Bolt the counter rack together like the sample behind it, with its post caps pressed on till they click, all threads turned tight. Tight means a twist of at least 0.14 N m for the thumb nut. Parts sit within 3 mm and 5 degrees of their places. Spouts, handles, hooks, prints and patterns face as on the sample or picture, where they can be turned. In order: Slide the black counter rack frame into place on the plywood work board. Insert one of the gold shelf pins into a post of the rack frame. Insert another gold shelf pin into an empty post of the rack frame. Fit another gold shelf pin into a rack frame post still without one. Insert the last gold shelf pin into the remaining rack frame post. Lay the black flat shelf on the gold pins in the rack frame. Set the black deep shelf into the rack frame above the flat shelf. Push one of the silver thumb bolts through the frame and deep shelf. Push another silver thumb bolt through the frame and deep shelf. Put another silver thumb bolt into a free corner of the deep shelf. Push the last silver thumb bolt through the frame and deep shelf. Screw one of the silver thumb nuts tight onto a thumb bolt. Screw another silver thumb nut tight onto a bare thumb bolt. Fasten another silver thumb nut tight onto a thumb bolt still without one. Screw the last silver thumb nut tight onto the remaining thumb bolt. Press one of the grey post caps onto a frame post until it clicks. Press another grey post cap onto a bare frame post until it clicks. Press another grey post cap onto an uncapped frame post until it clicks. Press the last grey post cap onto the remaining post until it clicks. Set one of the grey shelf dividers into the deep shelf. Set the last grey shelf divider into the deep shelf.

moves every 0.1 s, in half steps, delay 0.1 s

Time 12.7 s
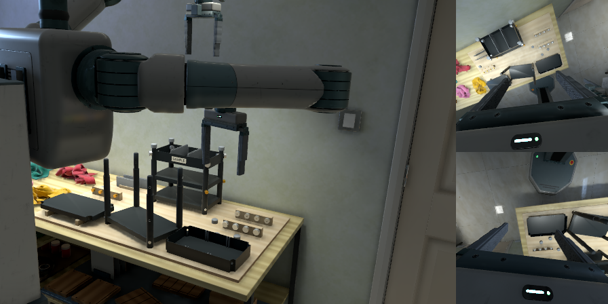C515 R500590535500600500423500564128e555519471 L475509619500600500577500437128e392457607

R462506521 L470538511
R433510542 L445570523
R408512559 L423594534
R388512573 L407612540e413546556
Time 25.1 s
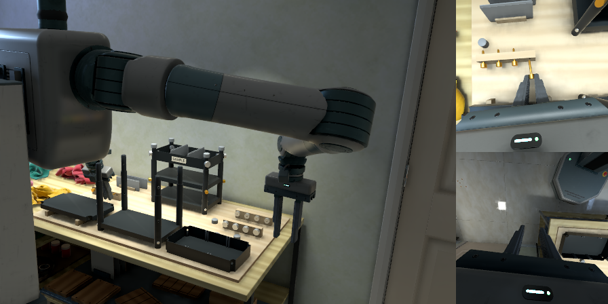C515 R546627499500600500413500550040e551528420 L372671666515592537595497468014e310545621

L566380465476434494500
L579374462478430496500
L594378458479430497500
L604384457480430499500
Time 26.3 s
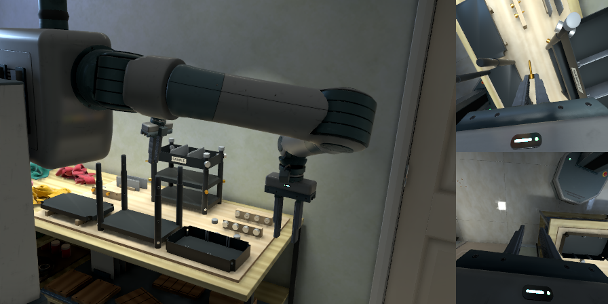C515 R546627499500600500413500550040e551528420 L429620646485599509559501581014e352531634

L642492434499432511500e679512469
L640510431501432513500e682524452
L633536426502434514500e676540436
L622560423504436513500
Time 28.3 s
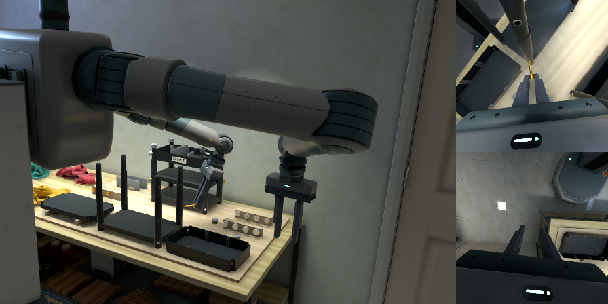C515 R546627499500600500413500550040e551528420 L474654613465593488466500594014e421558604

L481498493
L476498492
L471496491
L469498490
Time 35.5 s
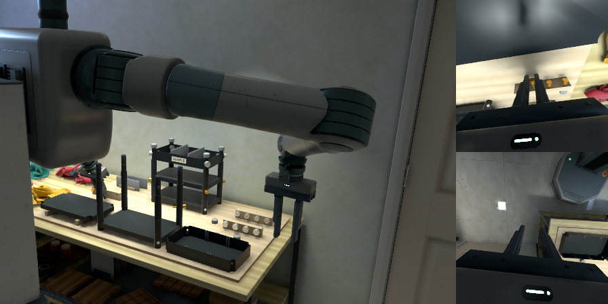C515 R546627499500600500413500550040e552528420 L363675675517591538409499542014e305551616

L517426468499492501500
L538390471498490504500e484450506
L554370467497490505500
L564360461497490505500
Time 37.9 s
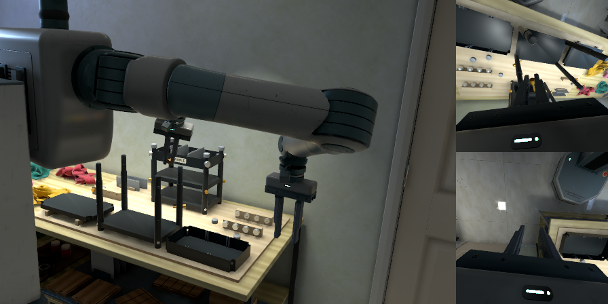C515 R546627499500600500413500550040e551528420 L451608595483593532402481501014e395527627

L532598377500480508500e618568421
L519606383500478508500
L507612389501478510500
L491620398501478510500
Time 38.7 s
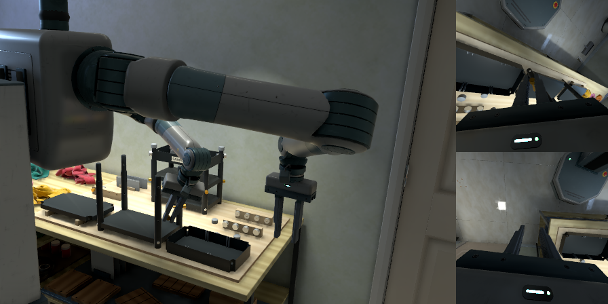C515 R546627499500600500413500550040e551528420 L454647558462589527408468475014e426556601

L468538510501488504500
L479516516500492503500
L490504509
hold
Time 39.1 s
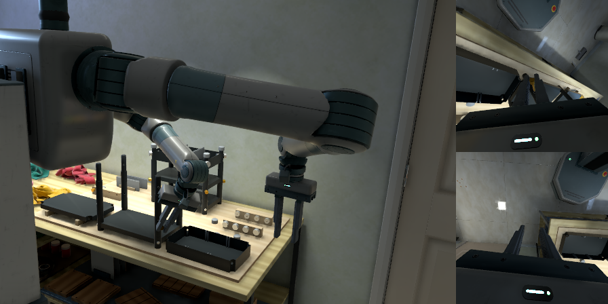C515 R546627499500600500413500550040e552528420 L450654559457587525412466468014e424563599

hold
hold
hold
L496498501
L494498503
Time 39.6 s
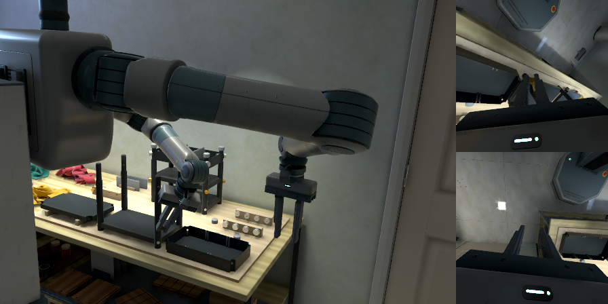C515 R546627499500600500413500550040e551528420 L450654559457587524412465468014e424563599

hold
hold
hold
L497498503
L494500505501500499500
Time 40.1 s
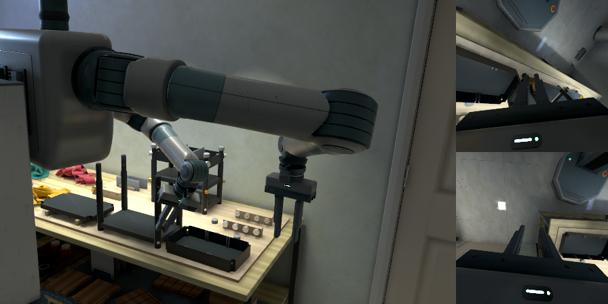C515 R546627499500600500413500550040e551528420 L449654559457587524412465468014e423563599

L494500508
L494500511
L494498514
L492498515
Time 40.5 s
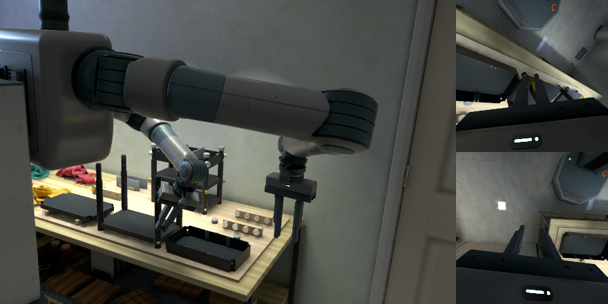C515 R546627499500600500413500550040e551528420 L449654561458587525412466468014e423563600

L490498519
L489498523
L487498528
L486498529
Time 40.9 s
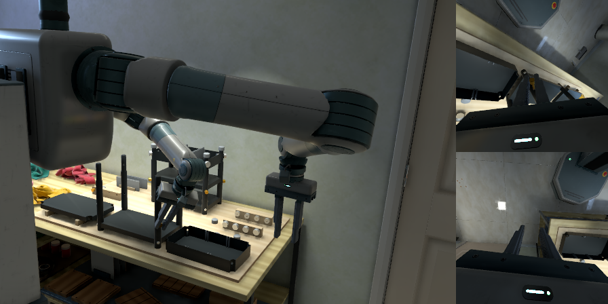C515 R546627499500600500413500550040e551528420 L448654564458587525412466468014e421562602

L487498528
L489498526
L492498518501500501500
L494498508
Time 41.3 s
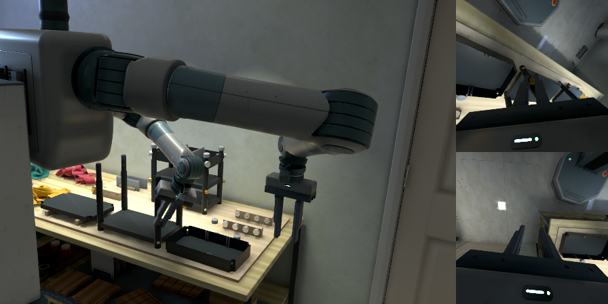C515 R546627499500600500413500550040e551528420 L446654569458587525412466468014e418561605

hold
hold
L497498500500500500511
hold
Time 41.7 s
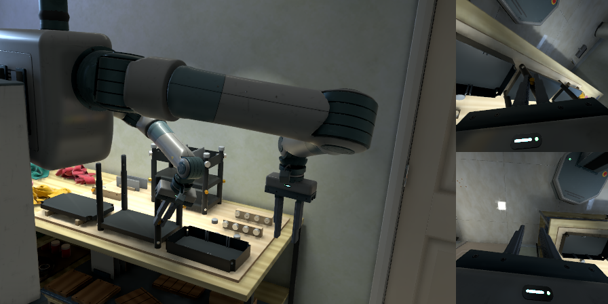C515 R546627499500600500413500550040e551528420 L445654570457587525412466468014e417561606

hold
hold
L502494493
L509484484
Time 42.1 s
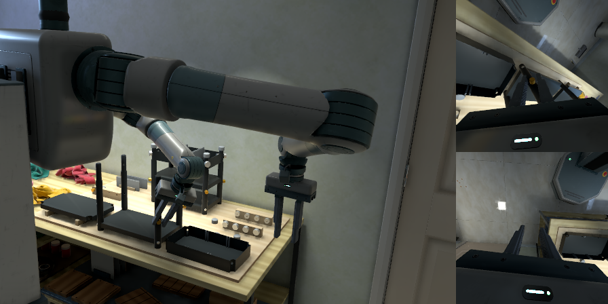C515 R546627499500600500413500550040e551528420 L445654570457587525412466468025e417561606

L521466476
L533444473
L543420482
L548398500e540418499
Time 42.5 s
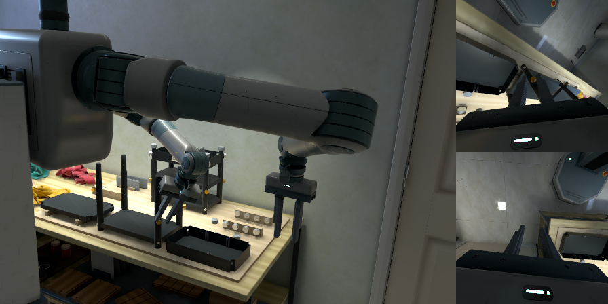C515 R546627499500600500413500550040e551528420 L450647566457587525412466468025e421559604

L542386526e530392513
L531380553499502499500e516372526
L510384577e489370542
L491392597499504499500e465380553
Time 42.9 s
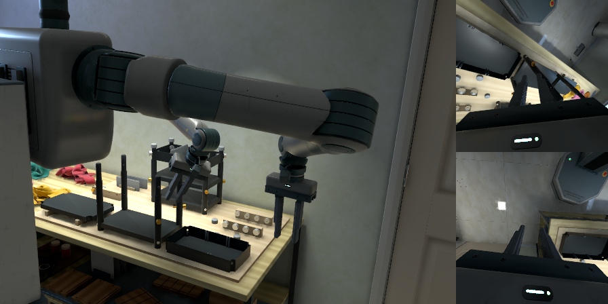C515 R546627499500600500413500550040e552528421 L458627571458587525411466469025e426542606

L470406613499504499500e433408566
L454424622499504496500e413426570
Re501498504 L438440628499506496500e396446572
L425458629499508496500e383454567
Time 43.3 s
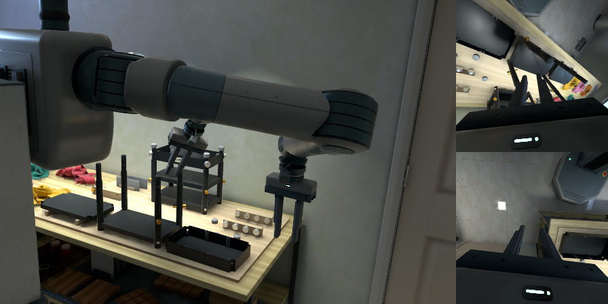C515 R546627499500600500413500550040e551528420 L452612591460588526410468471025e415523617

L415470627499508496500
L410486624499510496500
L406496622499510496500
L402508618500512494500
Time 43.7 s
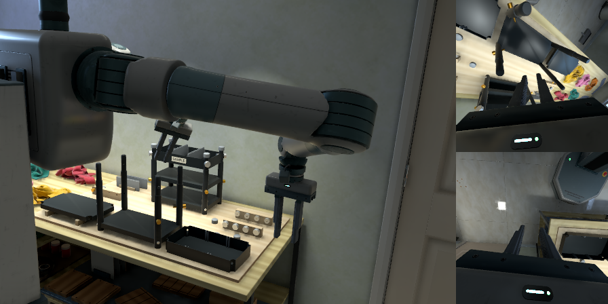C515 R546627499500600500413500550040e551529420 L437607614465590527407470477025e392516628

L397516616500512494500e364496531
L395524613500514494500
L394530609499514493500
L391540603499516493500
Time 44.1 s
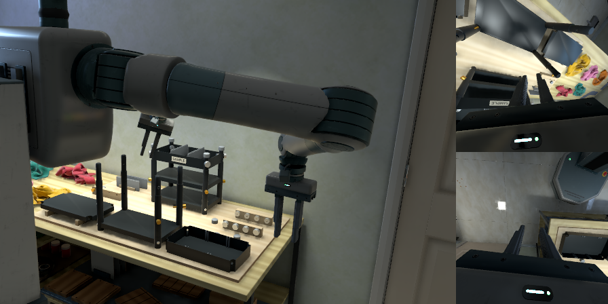C515 R546626499500600500413500550040e551527420 L419610634470591529405473484025e367515634

L393546599500516492500
L392552595500518492500e369520492
L392558592501518489500e375520483
L393562588501520489500e379524477
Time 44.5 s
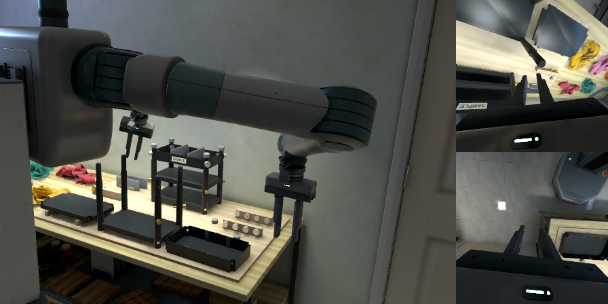C515 R546627499500600500413500550040e551527420 L400619651477592531403478494025e342519634

L394568582501520489500e387526473
L394574576501522489500e397530469
L397582574502524487500
L397588568502526487500e414544464
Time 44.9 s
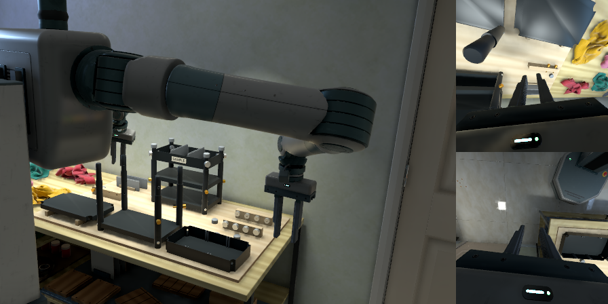C515 R546627499500600500413500550040e551528420 L381632666488594533401485507025e321523629

L402594564504528486500
L406600557505528485500
L414606551505530485500
L424612541508532485500
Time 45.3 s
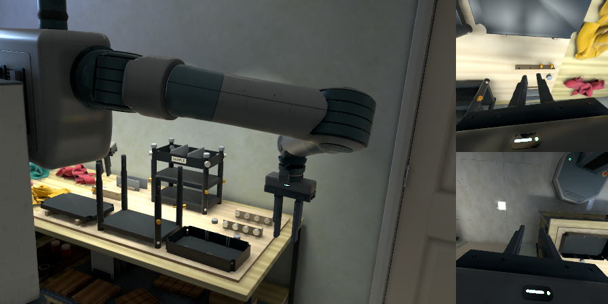C515 R546626499500600500413500550040e551528420 L362652678503594535403493525025e306532621

L443602532508530485500
L466584522506526486500
L486554515505518490500
L497528505
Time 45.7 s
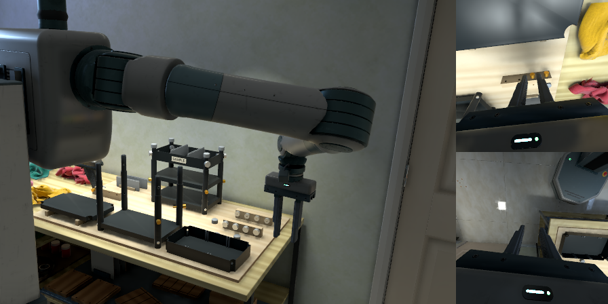C515 R546626499500600500413500550040e552528420 L354668683516591537409500541025e306539620

hold
hold
hold
hold
hold
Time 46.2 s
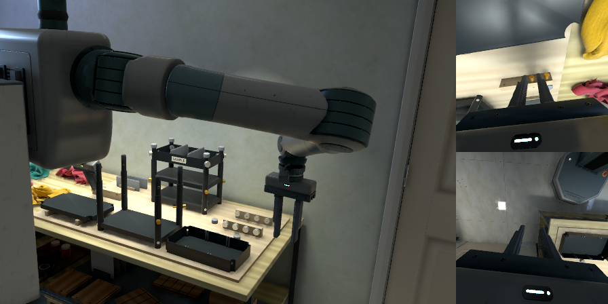C515 R546626499500600500413500550040e551528420 L354669683517591538409500542025e306540620

L500500497
hold
hold
L500498497
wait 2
L503508503
L505520509
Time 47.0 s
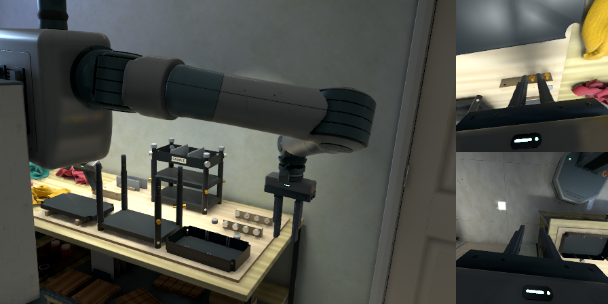C515 R546626499500600500413500550040e551528420 L354669683517591538409500542025e306540620

L507526510
L508524509
L504514504
L501506501501502499475
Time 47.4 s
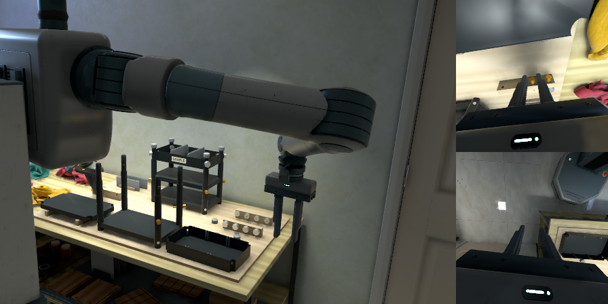C515 R546627499500600500413500550040e551528420 L355674685517591537409500542025e310543621

L499500499
hold
L499498499500500500500
L499498496
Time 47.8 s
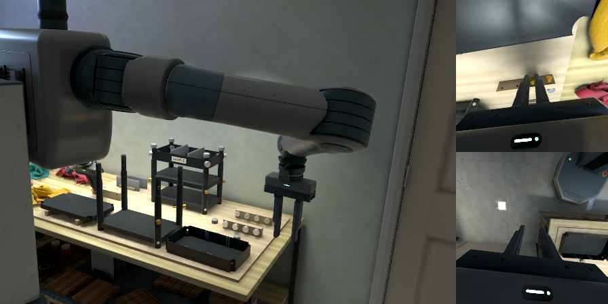C515 R546626499500600500413500550040e551528420 L355674685518591538410500543014e311544622

L492500483
L483500467
L477500453
L474500448499502501500
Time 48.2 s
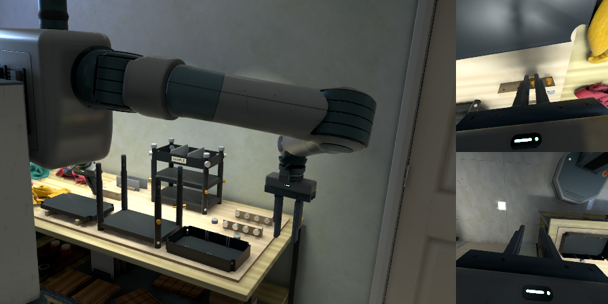C515 R546627499500600500413500550040e552528420 L354675682518591538409500543014e308544620

L480498448497512505500
L489496448497526511500
L503492452495544515500
L514488455493556519500e509476510
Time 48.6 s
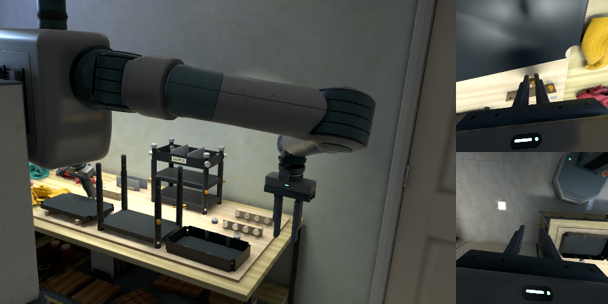C515 R546626499500600500413500550040e551528420 L351675673517592535414497551014e303543617

L523482466490562519500e519476515
L533480471489562518500
L537478478491566516500
L542476481491568516500e529488517
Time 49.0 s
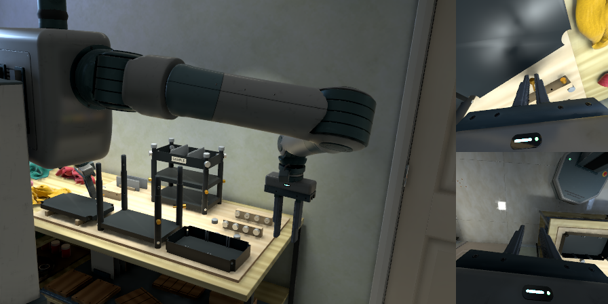C515 R546626499500600500413500550040e552528420 L355672668518596523439492579014e305539619

L543474485491570514500e519504510
L546474485488572511500e519510507
L546474485488572508500
L549472488490572507500
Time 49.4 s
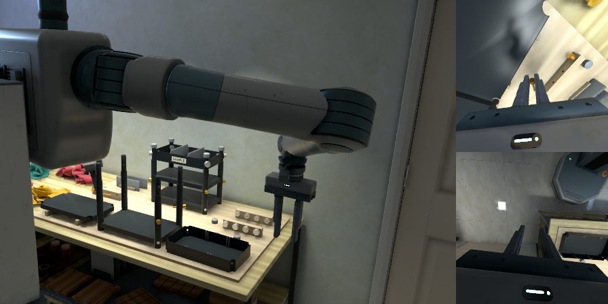C515 R546626499500600500413500550040e551528420 L363668666517598509478494597014e308538622

L549472488490572504500
L550472490490572501500
L550472490490572498500
L549472488489572497500
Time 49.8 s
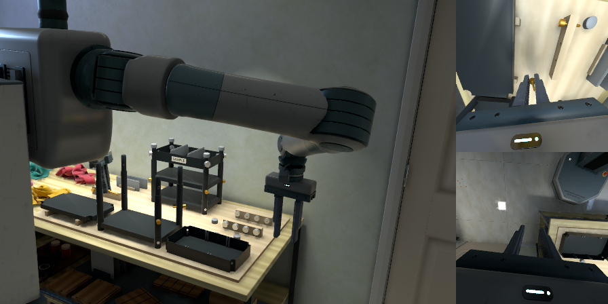C515 R546627499500600500413500550040e552528420 L372663664516599496521501598014e314539624

L549472486489572494500
L548472484488572492500
L548474481488572489500
L549474477488570487500
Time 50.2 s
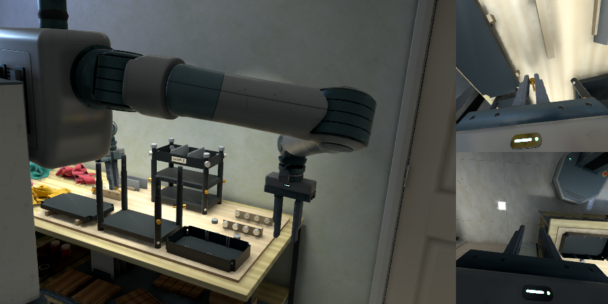C515 R546627499500600500413500550040e551528420 L382658662515597480565506575014e323541627

L547476469488568484500
L543476461488566484500e548508511
L533482456489554485500
L528486456492542488500
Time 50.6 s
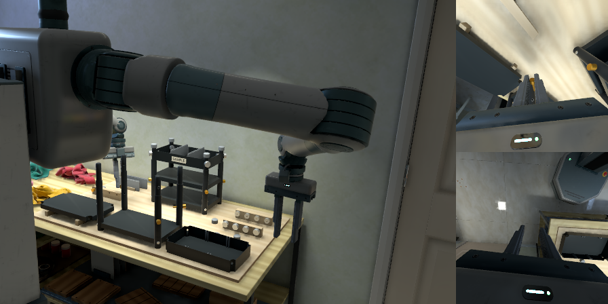C515 R546627499500600500413500550040e551528420 L389655657513594469588503547014e329543628

L516492467496524493500
hold
hold
hold
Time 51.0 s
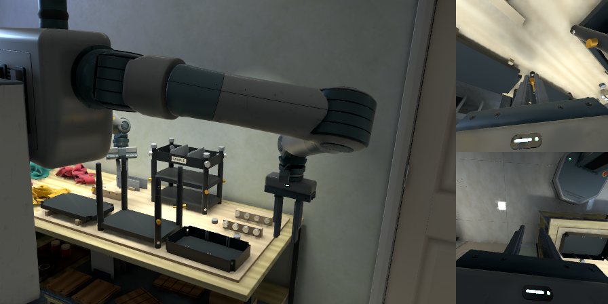C515 R546627499500600500413500550040e551528420 L392654652513593465594500534014e331543629

hold
L499500496500502500500
L499500493
L501500489
L501498486
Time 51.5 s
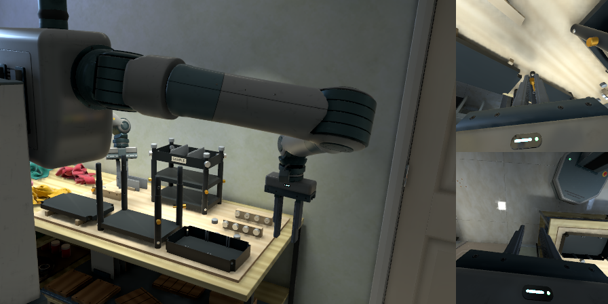C515 R546627499500600500413500550040e551528420 L392654652512593465594500533014e331543629

L502498485
L504496483
L505498479
L507498472
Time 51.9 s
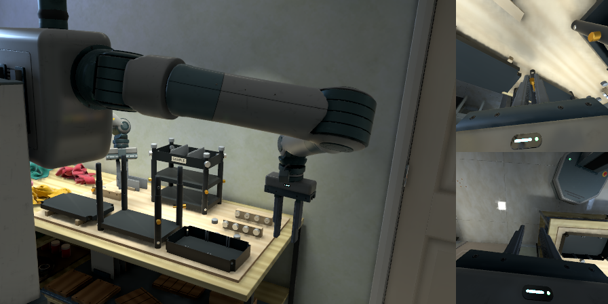C515 R546626499500600500413500550040e551528420 L393654649512593465594500533014e330543629

L509498471
L509498468
L510500469
L507500472
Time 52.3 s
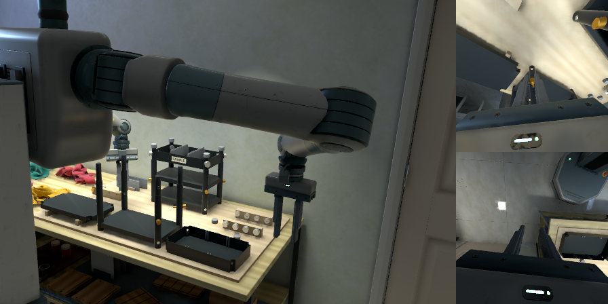C515 R546627499500600500413500550040e551528420 L395654644512593465594500533014e329542629

L507500481
L502500490
hold
hold
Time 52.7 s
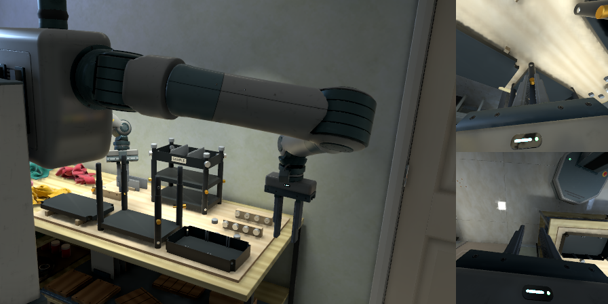C515 R546627499500600500413500550040e551528420 L396654642512593465594500533014e328542628

L500500497500500500511
hold
hold
L499498499
L497496500
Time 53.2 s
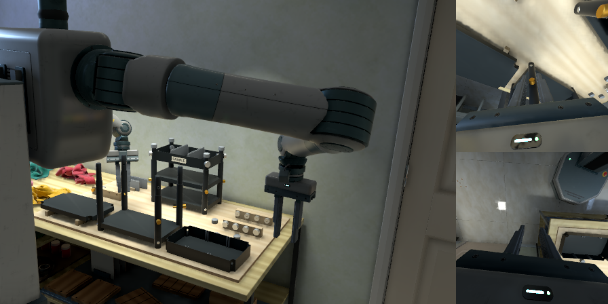C515 R546627499500600500413500550040e551528420 L396654641512593465594500533025e328542628

L494486511
L489476523501502499500
L478468541507506496500
L464468556516512494500
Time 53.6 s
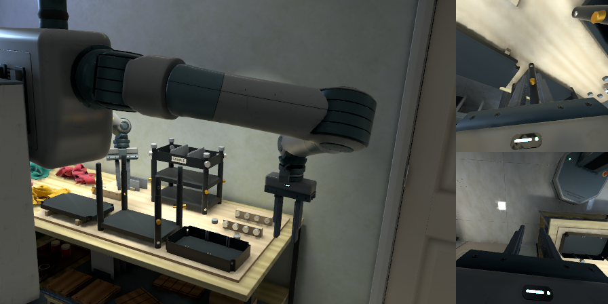C515 R546627499500600500413500550040e551528420 L395652644512593465595500533025e328541628

L438478572529522490500
L416492580537530488500
L396508585546538488500e421478475
L385520584552540489500e415482469
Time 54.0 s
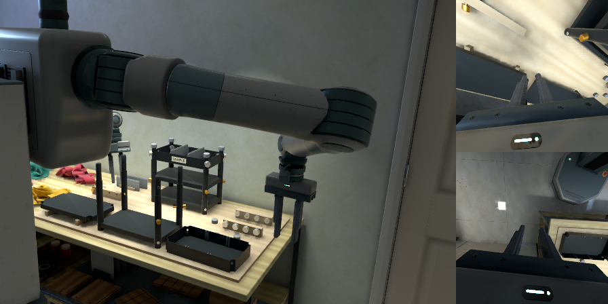C515 R546627499500600500413500550040e551528420 L384649657514597480598490518025e319538626

L380528581554542492500e418488466
L377534578554544494500e424494463
L381540577554544500500
L387544577554542503500
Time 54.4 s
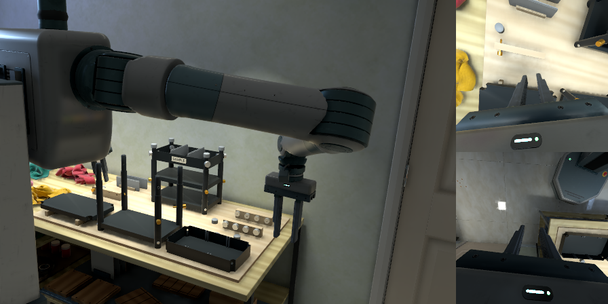C515 R546626499500600500413500550040e551528420 L362654671517598508598485487025e304535620

L404552573551538506500
L424556568545532505500
L455554554534524505500
L478548538522516504500
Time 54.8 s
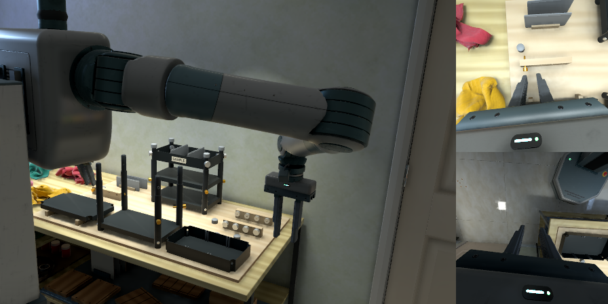C515 R546626499500600500413500550040e552528420 L346664684518593532593495463025e298538616

L495530521
L500514508505502503500
hold
L499498499
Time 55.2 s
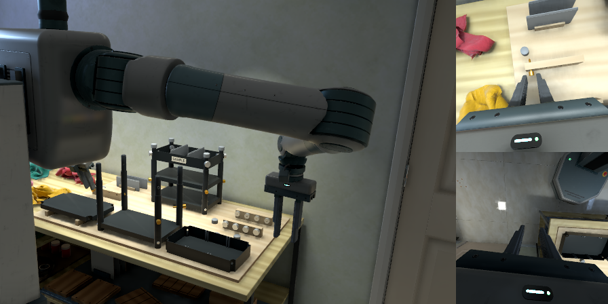C515 R546627499500600500413500550040e552528420 L344669688518591538591500457025e301542617

hold
L499498499
L503508503
L504520507
